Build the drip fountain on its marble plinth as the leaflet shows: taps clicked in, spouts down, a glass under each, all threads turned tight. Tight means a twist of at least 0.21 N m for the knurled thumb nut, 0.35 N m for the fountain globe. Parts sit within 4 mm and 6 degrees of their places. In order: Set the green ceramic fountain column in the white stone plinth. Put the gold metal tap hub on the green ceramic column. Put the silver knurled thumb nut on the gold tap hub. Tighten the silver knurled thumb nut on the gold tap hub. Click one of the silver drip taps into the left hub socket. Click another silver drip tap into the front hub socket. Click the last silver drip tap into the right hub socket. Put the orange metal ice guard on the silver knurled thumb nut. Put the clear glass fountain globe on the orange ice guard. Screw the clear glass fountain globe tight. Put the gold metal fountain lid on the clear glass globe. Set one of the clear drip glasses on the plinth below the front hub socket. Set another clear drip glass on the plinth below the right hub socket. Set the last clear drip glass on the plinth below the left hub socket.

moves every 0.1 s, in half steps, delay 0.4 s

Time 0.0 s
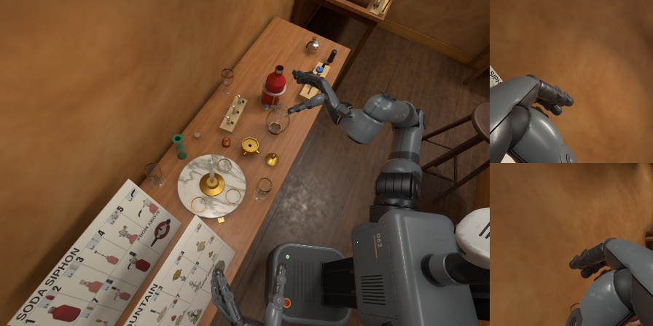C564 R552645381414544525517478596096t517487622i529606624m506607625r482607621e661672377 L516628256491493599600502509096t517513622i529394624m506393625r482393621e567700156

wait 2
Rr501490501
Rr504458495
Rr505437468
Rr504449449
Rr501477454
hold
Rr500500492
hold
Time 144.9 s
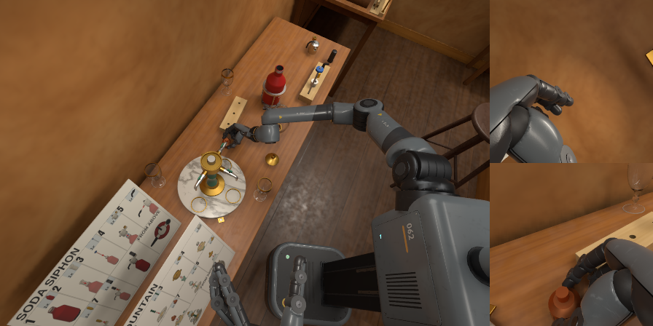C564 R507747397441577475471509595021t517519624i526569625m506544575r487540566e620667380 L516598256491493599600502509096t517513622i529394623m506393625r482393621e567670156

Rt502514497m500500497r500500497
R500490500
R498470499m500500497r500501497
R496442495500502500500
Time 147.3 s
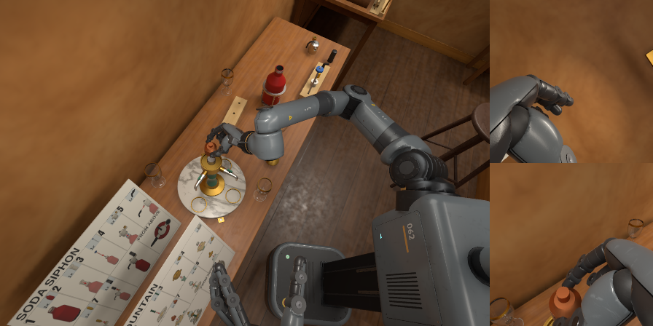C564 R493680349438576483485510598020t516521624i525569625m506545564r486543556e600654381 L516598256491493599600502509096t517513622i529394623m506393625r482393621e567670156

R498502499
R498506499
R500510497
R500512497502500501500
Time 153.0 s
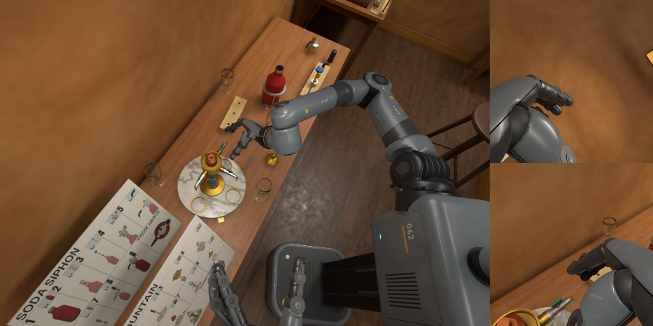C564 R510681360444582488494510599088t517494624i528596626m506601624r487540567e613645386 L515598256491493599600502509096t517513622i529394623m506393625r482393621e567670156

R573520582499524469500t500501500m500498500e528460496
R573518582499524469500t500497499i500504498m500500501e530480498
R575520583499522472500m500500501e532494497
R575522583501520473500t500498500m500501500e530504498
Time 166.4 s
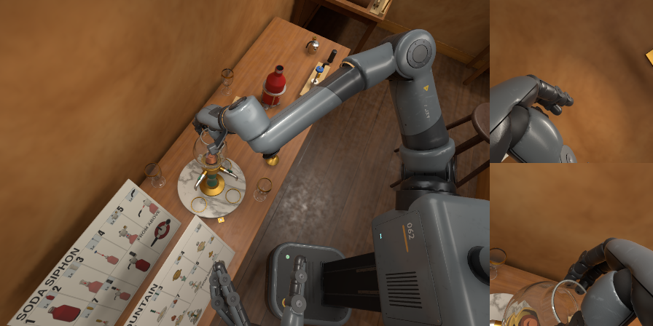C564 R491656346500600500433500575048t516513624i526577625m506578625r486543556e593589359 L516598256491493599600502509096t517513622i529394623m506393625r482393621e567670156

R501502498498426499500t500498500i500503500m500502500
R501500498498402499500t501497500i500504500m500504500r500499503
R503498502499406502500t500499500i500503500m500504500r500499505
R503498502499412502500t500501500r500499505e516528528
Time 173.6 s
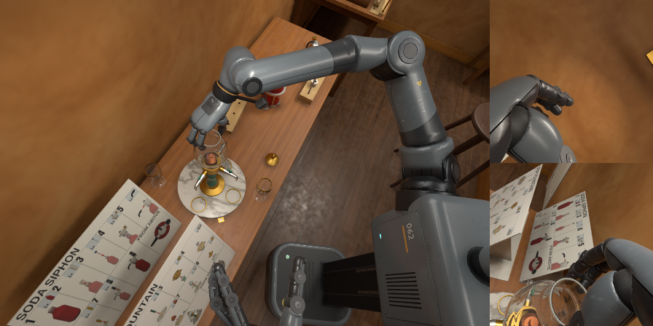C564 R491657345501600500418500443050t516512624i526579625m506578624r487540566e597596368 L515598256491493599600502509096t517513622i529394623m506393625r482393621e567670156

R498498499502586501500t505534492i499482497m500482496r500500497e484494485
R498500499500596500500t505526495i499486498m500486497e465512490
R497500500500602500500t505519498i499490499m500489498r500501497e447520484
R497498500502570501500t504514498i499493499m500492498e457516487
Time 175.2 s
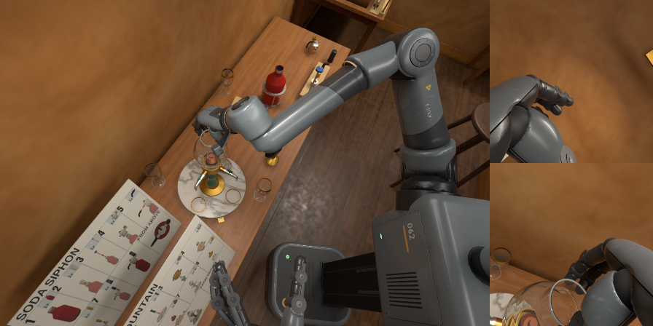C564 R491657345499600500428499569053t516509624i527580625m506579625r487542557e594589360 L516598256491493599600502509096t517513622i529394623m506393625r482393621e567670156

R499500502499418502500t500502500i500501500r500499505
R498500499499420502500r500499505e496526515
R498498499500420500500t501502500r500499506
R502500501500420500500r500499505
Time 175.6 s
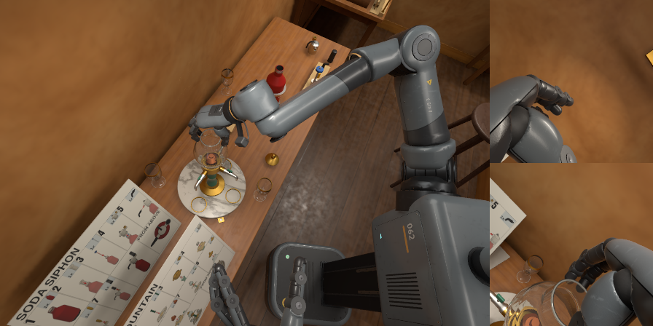C564 R491657345500600500402500521059t516507624i527583625m506582625r487542557e601593368 L516598256491493599600502509096t517513622i529394623m506393625r482393621e567670156

R502500501498416499500
R502502501500412497500t500501500r500500502
R500500497498434499500r500500501
Rr500500501
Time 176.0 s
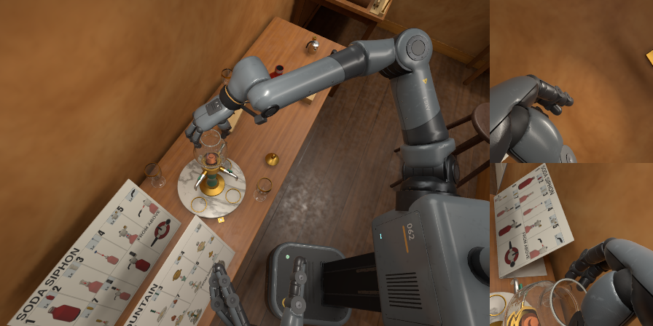C564 R491657345500600501408500461059t516509624i527583625m506584625r487541562e601598371 L516598256491493599600502510096t517513622i529394623m506393625r482393621e567670156

R502498497500494500500
hold
Rt500501500i500499500m500499500
R502500501500506497500t500505500i500495500m500495500
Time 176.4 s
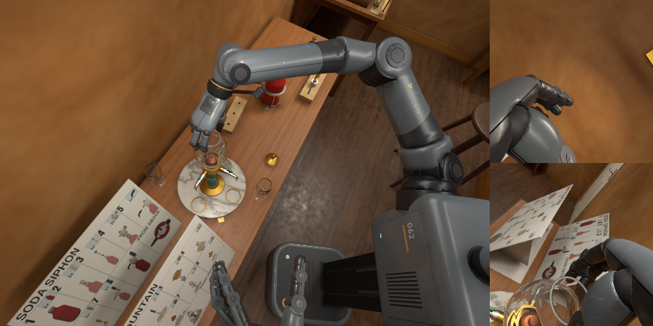C564 R491657345500600500445500416058t517509624i527584625m506584625r487540566e590601366 L515598256491493599600502510096t517513622i529394623m506393625r482393621e567670156

R502500501500512497500
R504500501500514500500t500504500i500495500m500499500
R504500501500516500500t501510499i500495500m500495499
R503500502500538500500t503527495i499488498m500487496r500500498
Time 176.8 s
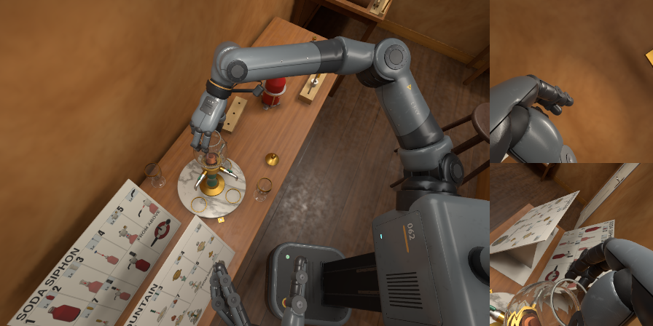C564 R492657345499600500447499415058t517510624i527584625m506584625r487540566e590601366 L516598256491493599600502509096t517513622i529394623m506393625r482393621e567670156

R500500503500568500500t505541488i498479496m500478493r500500497e545470510
R500498503502584501500t505542487i498478496m500478494
R500498503502584501500t505543486i498476495m500476493r500500497
R499498502500580500500i498475495r500500497
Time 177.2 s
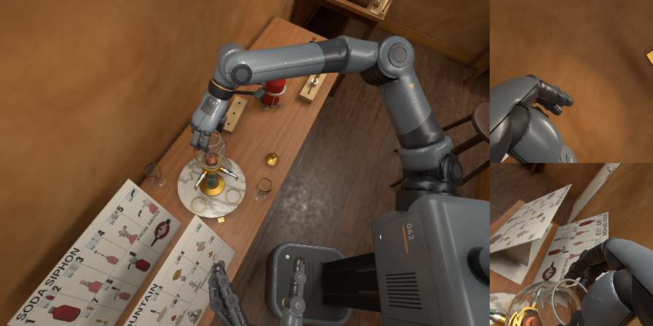C564 R492657345500600500439500421052t516513624i527581625m506582625r487540566e592600367 L515598256491493599600502509096t517513622i529394623m506393625r482393621e567670156

R499500502500580500500t505540487i498476495m500477493
R500500503502582501500t505537489i498479496m500480494r500500497e501460463
R500498503502584501500t504532492i499482497m500483496e489484479
R499500504500592500500t503527494i499485498m500485497r500501497e472506491
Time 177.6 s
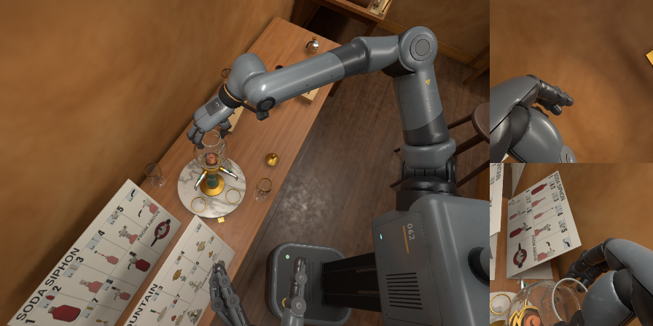C564 R492657345500600500406501466049t516516623i527581625m506581624r487540563e601593368 L516598256491493599600502509096t517513622i529394623m506393625r482393621e567670156

R501500506500604500500t503524495i499486498m500486497e451518488
R501498506502586501500t503523496m500487497r500501498e453520486
R502498504502544501500t501522496i499487498r500501499
Rt502526495i499486498m500487497r500501499
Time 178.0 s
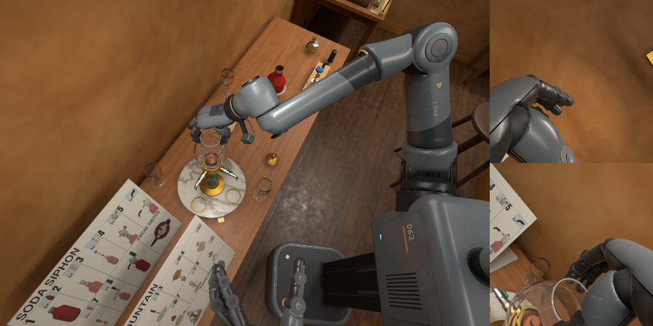C564 R492657345500600500403500526049t516515624i527580625m506580624r487540560e601586361 L515598255491493599600502510096t517513622i529394623m506393625r482393621e567670156

Rt502531493i499484498m500485496r500501499
Rt503537490i498481497m500482495
R503498502t503539489i498480496m500481494
hold
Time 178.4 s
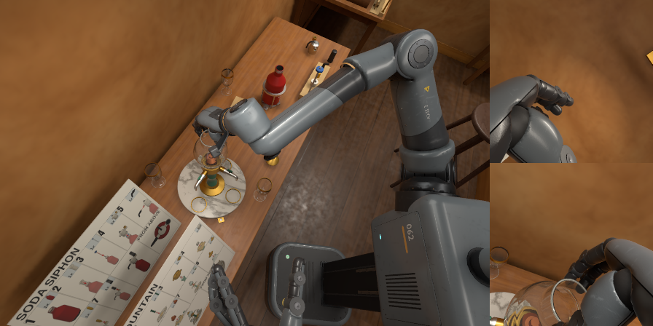C564 R491657345500600501433500574050t517514624i527580625m506580625r487542557e593589359 L515598255491493599600502510096t517513622i529394623m506393625r482393621e567670156

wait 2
R505498504500494500500t502524495i499488498m500488497
R504498505500486500500t500504500i500498500m500498500
R504498505500482500500t499499500i500501500m500501500
R503498502500476500500t499499500i500501500m500502500
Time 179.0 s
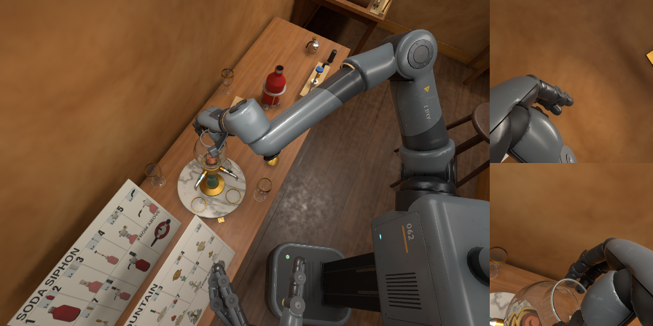C564 R491657345500600500433500575049t517514624i527580625m506579625r486542556e593589359 L515598256491493599600502509096t517513622i529394623m506393625r482393621e567670156

R503500502498442499500t499499500i500502500m500502500
R503500500498408499500t499499500i500502500m500503500
R503500500499402502500t499496500i500504500m500504500r500499503
R503500500499410502500t499497500m500502500r500498506
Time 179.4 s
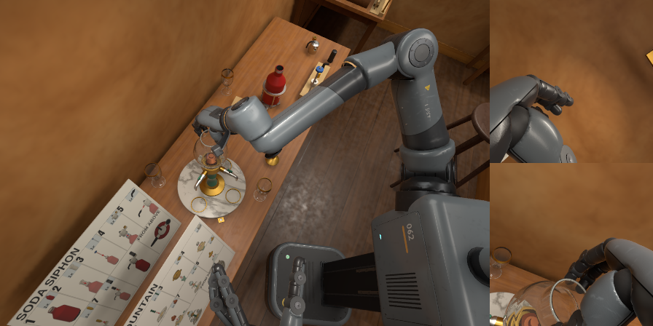C564 R491657345500600501428500569052t518512624i527581625m506580625r486542556e594589360 L515598256491493599600502509096t517513622i529394623m506393625r482393621e567670156

R500500497497416500500t500499500r500498508
R498498496497418500500t500501500m500499500 L498500496
R498498496499420502500i500499500r500500504
R500498500500420500500i500498500 L500500500
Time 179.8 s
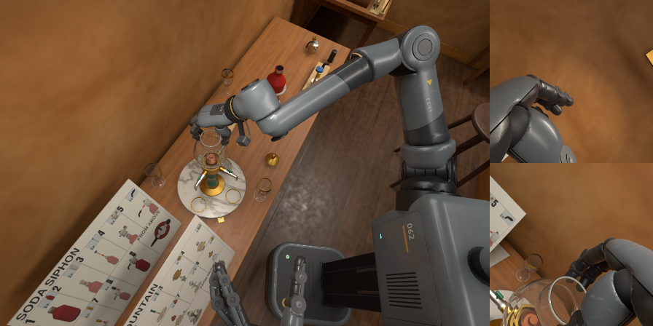C564 R492657346501600501402500520058t517510624i527585625m506583625r487542557e602594368 L516598256491493599600502509096t517513622i529394623m506393625r482393621e567670156

R500500503498414499500t500501500r500500502
R502500501498412499500i500498500
R501500498498440499500
R501498496498476499500
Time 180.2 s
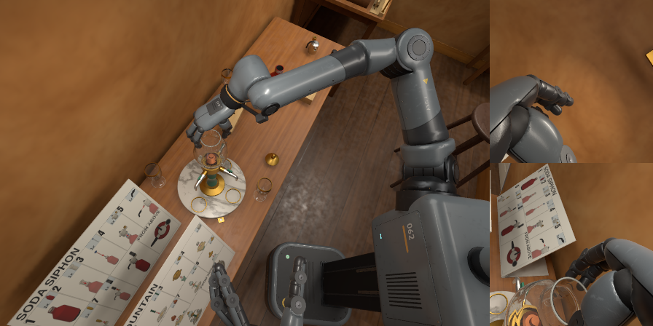C564 R492657345500600501409500459059t517509624i527586625m506584625r487540565e601598371 L515598256491493599600502509096t517513622i529394623m506393625r482393621e567670156

hold
R503498500
Rt500501500i500498500m500498500
R499502502499506502500t500504500i500495500m500495500
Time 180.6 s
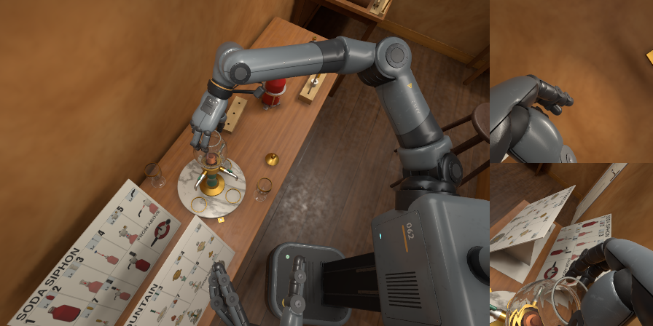C564 R492657345500600500445500416058t517510624i527584625m506584625r487540567e590601367 L515598256491493599600502510096t517513622i529394623m506393625r482393621e567670156

R497502500499512502500m500499500
R499500502499514502500t500504500i500500499m500501500
R500498503500518500500t500504500i500498500m500497500
R502500501500540500500t501521497i499489499m500488498r500500498
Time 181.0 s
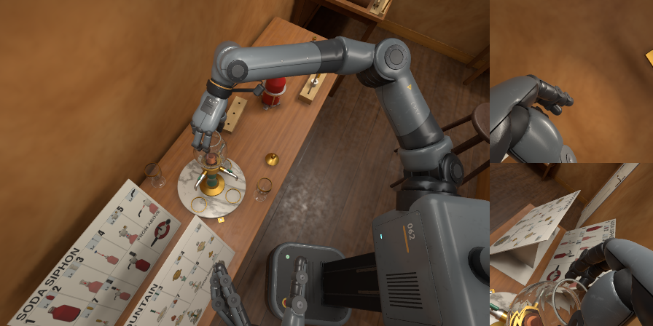C564 R493657345501600500447500415057t517510624i527583625m506584625r487540567e590601366 L516598256491493599600502509096t517513622i529394623m506393625r482393621e567670156

R499500502502568501500t503535491i498480497m500480495r500500497
R499500502500580500500t505542486i498477495m500477493e548464504
R499500502500582500500m500478493r500500497
R499500502500580500500t505543486i498475495m500476493r500500497
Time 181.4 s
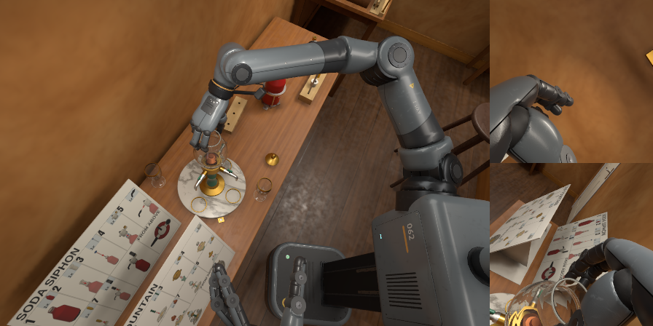C564 R492657345500600499438499421053t517513624i527582624m506583625r487540567e592600367 L516598256491493599600502509096t517513622i529394623m506393625r482393621e567670156

R499500502500580500500t504541487i498476495r500500497
R499500502500580500500t504537489i498479496m500479494r500500497e500462464
R500500503500582500500t503532492i499483497m500483495r500500497e490486480
R499500504500588500500t502524495i499487498m500486497e475506490
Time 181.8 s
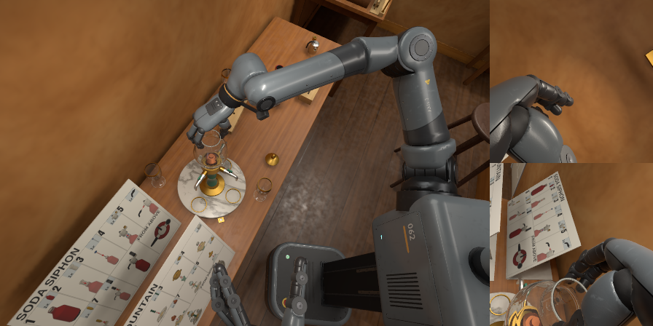C564 R492657345500600500406500466048t517516624i527580624m506581625r487540563e601593368 L516598256491493599600502509096t517513622i529394623m506393625r482393621e567670156

R499500504500602500500t502519497i499489499m500489498r500501498e453518489
R499500504499590502500t502517497i499490499m500490498e451520488
R500500503500548503500t501519497r500501499
Rt502525495i499487498m500488497r500501499
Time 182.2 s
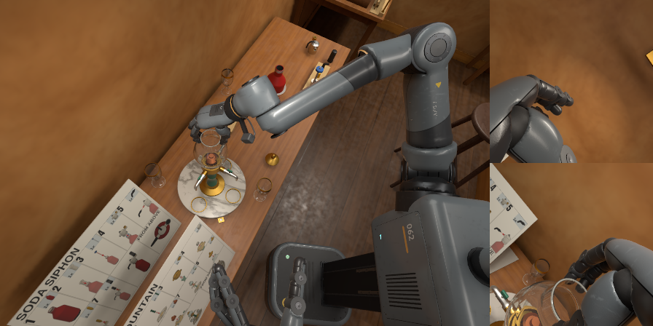C564 R491657345500600500403500525049t517515624i527579624m506580625r487540559e601587362 L515598255491493599600502509096t517513622i529394623m506393625r482393621e567670156

Rt503536491i499482497m500483495r500501499
Rt504542487i498479496m500479494r500501499
R502498504498496499500t502524495i499488498m500488497
R502498504498490499500t500502500i500499500m500499500r500499501
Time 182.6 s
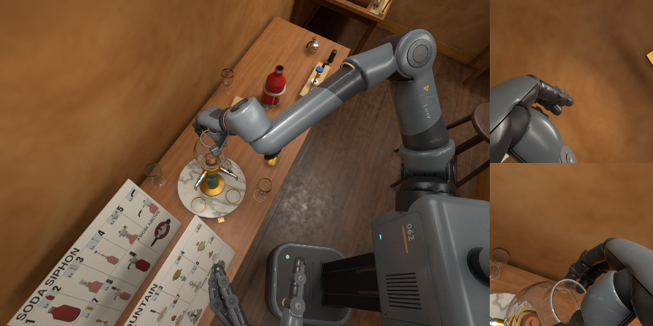C564 R491657345499600500433499574050t517513624i526579625m506580625r487541558e593589360 L515598255491493599600502510096t517513622i529394623m506393625r482393621e567670156

R502498504500486500500t500499500i500501500m500501500r500499501
R503498502500484500500t499499500i500502500m500502500
R503500502500464500500t499499500i500503500m500503500
R501502498500426500500t499498500i500503500m500504500
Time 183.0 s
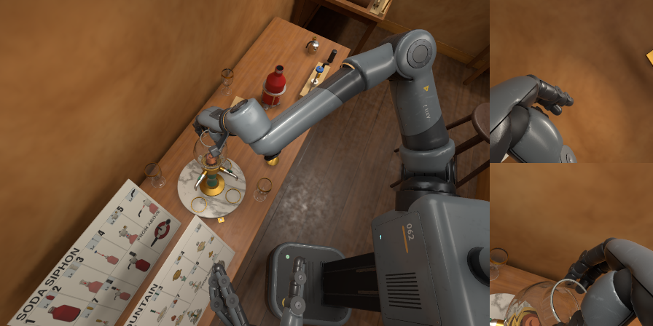C564 R491657345499600500433499574049t517514624i526578625m506579625r486543556e593589360 L515598256491493599600502509096t517513622i529394623m506393625r482393621e567670156

R503500500500402500500t499498500i500503500m500503500
R502500501500404500500i500501500r500500502e534532541
R500498500499412502500r500499503
R498498499497416500500
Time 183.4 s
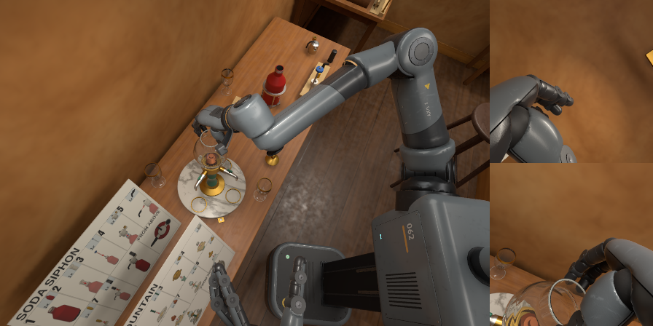C564 R491657345499600500422499562055t518510624i527581625m506581625r487542557e596591363 L515598256491493599600502509096t517513622i529394623m506393625r482393621e567670156

R500498497499420502500
R501498498499422502500
R502498501500418500500t500501500r500500501
R502500501500412500500r500500502
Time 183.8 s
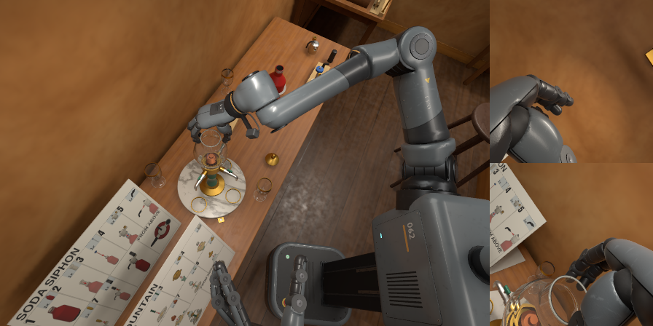C564 R492657346500600501400500498059t517508624i527584625m506584625r487541559e603597371 L516598256491493599600502509096t517513622i529394623m506393625r482393621e567670156

R501502498498420499500
R500500497498454499500m500499500
R500496497500484500500
R503498500r500500502
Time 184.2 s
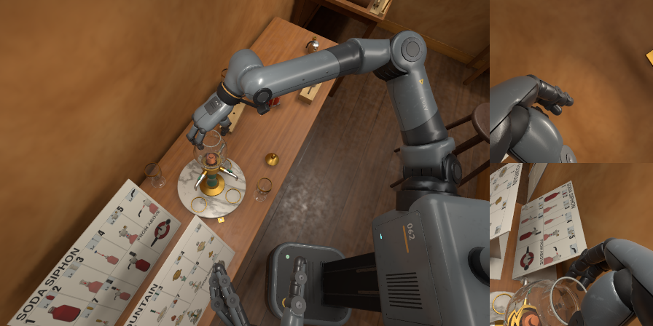C564 R492657345500600500419500441059t517508624i527584625m506584625r487541560e598600370 L516598256491493599600502510096t517513622i529394623m506393625r482393621e567670156

Rr500500503
R500500503500504500500t500504500i500496500m500496500r500500504
R499500502500508500500t500505500i500495500m500495500
R498500499500514500500i500499500m500499500
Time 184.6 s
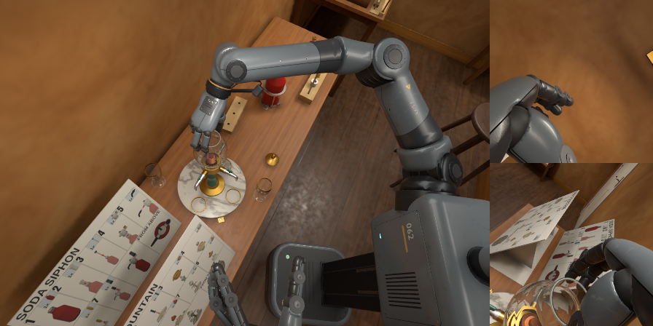C564 R492657345500600499448499415058t517509624i527583625m506584625r487541562e590601366 L515598256491493599600502510096t517513622i529394623m506393625r482393621e567670156

R500500500500516500500t500501500i500499500m500499500
R502500501500524500500t501519498i499491499m500491498r500500499
R500500503500550500500t503535492i499483497m500482495r500500497
R499500502500574500500t504543487i498477496m500478493
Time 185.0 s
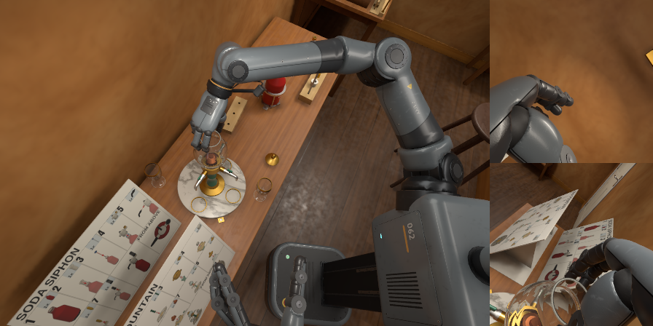C564 R492657345500600499445499416054t517512624i527581625m506582625r487540566e590601366 L516598256491493599600502509096t517513622i529394623m506393625r482393621e567670156

R499500502500582500500r500500497e542462498
R499500502500582500500t505543486i498476495m500476493r500500497
R498500503500580500500t505542486
R498500503500580500500t505539488i498478496m500478494r500500497
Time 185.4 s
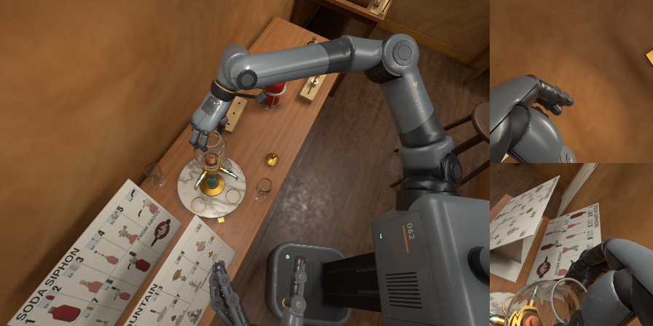C564 R492657345500600500427500431049t517515624i527580624m506581625r487541565e595599368 L516598256491493599600502509096t517513622i529394623m506393625r482393621e567670156

R498500503500582500500t504534491i499482497m500482495e496468466
R498500503500582500500t504528494i499485498m500485497r500501497e485494486
R499500504500594500500t503523495i499488498m500488497e468512493
R498500506502604501500t503519497i499490499m500489498r500501498e449520488
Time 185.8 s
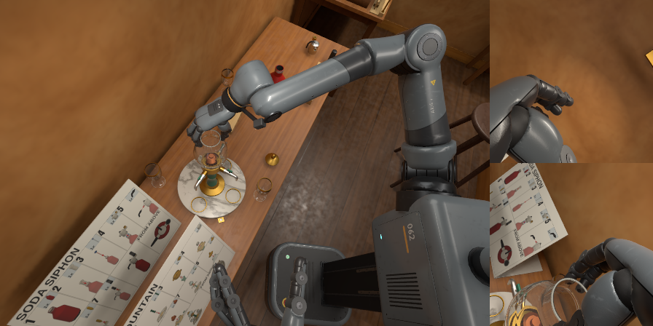C564 R492657345500600500401500486048t516515624i527579625m506580625r487541561e602590365 L516598256491493599600502509096t517513622i529394623m506393625r482393621e567670156

R499500504502574501500t501518497m500490498r500501498e459518488
R500500503499530502500t501523496i499489499m500489498
Rt502531493i499486498m500486496
R502500504500502500500t504538490i499482497m500482495
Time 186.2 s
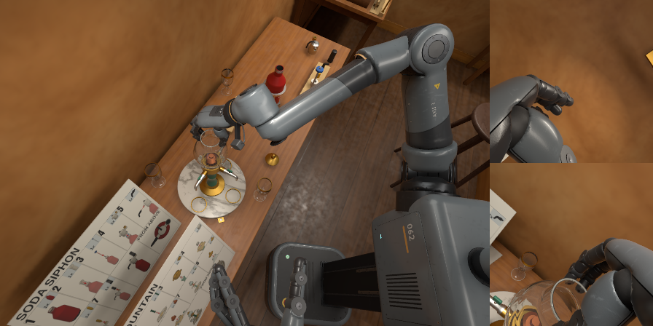C564 R491657345500600500412500548049t517514624i527580625m506580625r487541558e598587360 L516598256491493599600502510096t517513622i529394623m506393625r482393621e567670156

Rt504539489
hold
R502500501t504537490
hold
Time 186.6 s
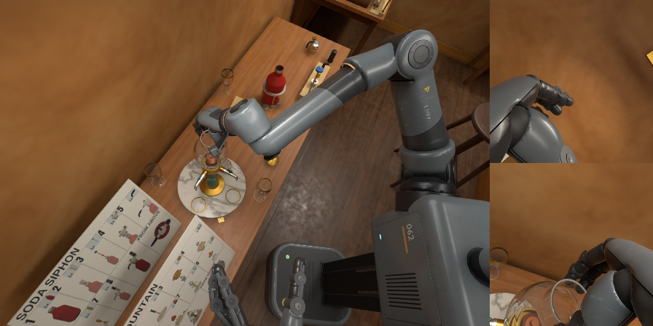C564 R491657345499600500433500574049t517513624i526579625m506579625r486542556e593589359 L515598256491493599600502509096t517513622i529394623m506393625r482393621e567670156

hold
hold
R500500500
hold
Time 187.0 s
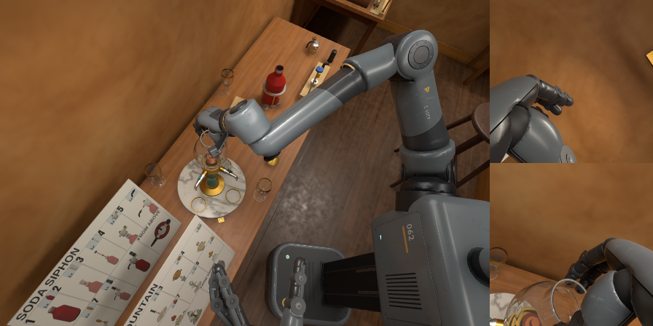C564 R491657345499600500434499575049t517514624i526579625m506579625r486542556e593589358 L515598256491493599600502509096t517513622i529394623m506393625r482393621e567670156

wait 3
R502500504500492500500t502521497i499490499m500490498
R501500506500486500500t500502500i500499500m500499500
R501500506500484500500t499499500i500501500m500501500
R502500504500478500500t499499500i500502500m500502500
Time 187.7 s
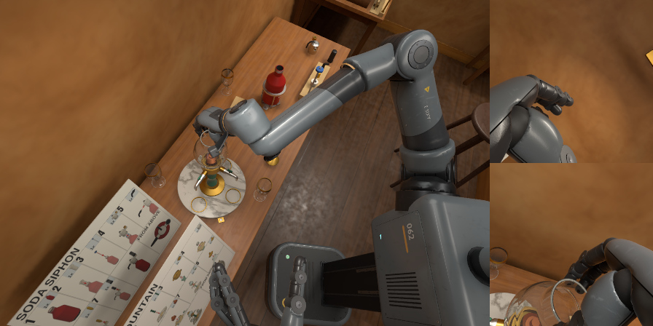C564 R491657345499600500434499575049t516514624i526579625m506579625r486542556e593589358 L516598256491493599600502509096t517513622i529394623m506393625r482393621e567670156

R502500501500442500500t499499500i500502500m500503500
R502500501498408499500t499499500i500503500m500503500
R503500502500402500500t499496500i500504500m500504500r500499503
R502500501499410502500t500498500m500502500r500499505
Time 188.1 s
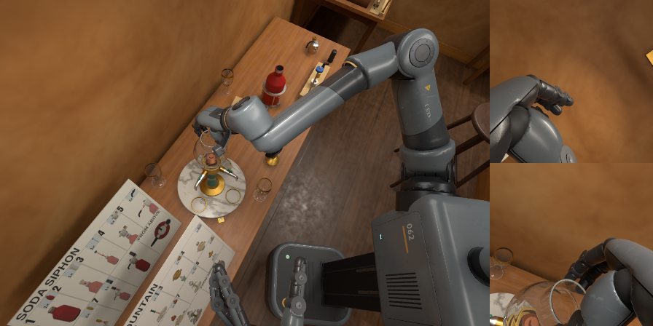C564 R491657345499600500426499567053t518511624i527580625m506580625r486542556e594589360 L516598256491493599600502509096t517513622i529394623m506393625r482393621e567670156

R501498498499416502500t500500499i500501500r500499505
R500498497499420502500t500502500i500499500m500499500r500499506
R498498499500420500500r500499505
R500500500500418500500t500501500r500499504
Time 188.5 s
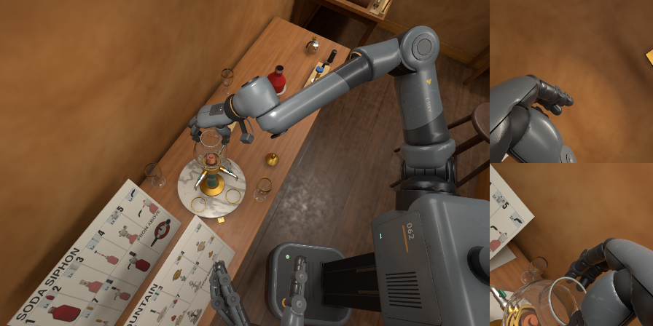C564 R492658346500600501401500512059t517508624i527584625m506584625r487542558e602594368 L516598256491493599600502509096t517513622i529394623m506393625r482393621e567670156

R500500500498414499500
R500500500498412499500r500500501
R501500498498440499500
R501498496500476500500
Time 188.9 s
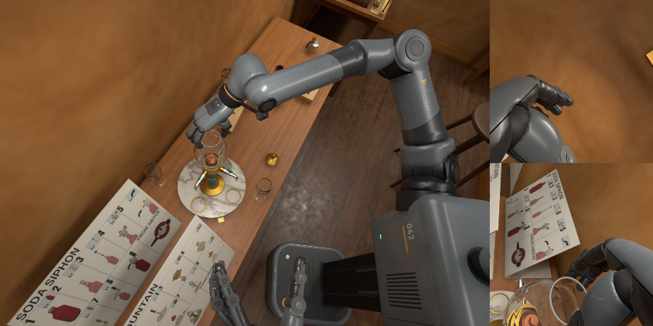C564 R492657345500600501412500452058t517509624i527584625m506584625r487540565e601598370 L516598256491493599600502509096t517513622i529394623m506393625r482393621e567670156

hold
hold
R502500501
hold
